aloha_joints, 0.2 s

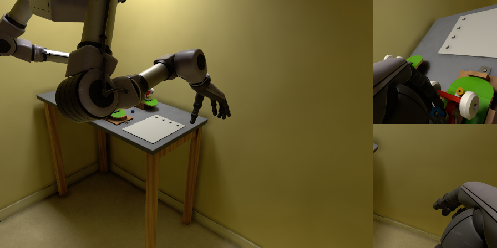R joints -36 30 139 9 -65 24, 306 -329 1006, 0 0 -100, 100 0 0, 96, tips 15 -12 123, 26 105 124, 5 106 125, -16 106 122, -40 102 103. L joints -42 19 123 22 -43 -13, 243 304 875, 0 1 -100, -94 33 0, 8, tips 15 -35 124, 22 -59 125, 5 -58 125, -12 -43 56, -28 -40 51. Torso joints 764. Base. Camera -280 -875 1348, 61 67 -43, 76 -64 8
[-0.733, 0.335, 2.139, 0.385, -0.750, -0.227, 0.09, 0.015, -0.035, 0.124, 0.022, -0.059, 0.125, 0.005, -0.058, 0.125, -0.012, -0.043, 0.056, -0.028, -0.040, 0.051, -0.622, 0.517, 2.429, 0.164, -1.128, 0.426, 1.00, 0.015, -0.012, 0.123, 0.026, 0.105, 0.124, 0.005, 0.106, 0.125, -0.016, 0.106, 0.122, -0.040, 0.102, 0.103, 0.764, 0.000, 0.000, 0.000]

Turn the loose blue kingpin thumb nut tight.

[-0.727, 0.379, 2.134, 0.476, -0.754, -0.322, 0.00, 0.018, -0.065, 0.110, 0.021, -0.044, 0.119, 0.005, -0.044, 0.118, -0.012, -0.043, 0.056, -0.028, -0.040, 0.051, -0.623, 0.521, 2.429, 0.164, -1.127, 0.430, 1.00, 0.015, -0.012, 0.123, 0.026, 0.105, 0.124, 0.005, 0.106, 0.125, -0.016, 0.106, 0.122, -0.040, 0.102, 0.103, 0.764, 0.000, 0.000, 0.000]
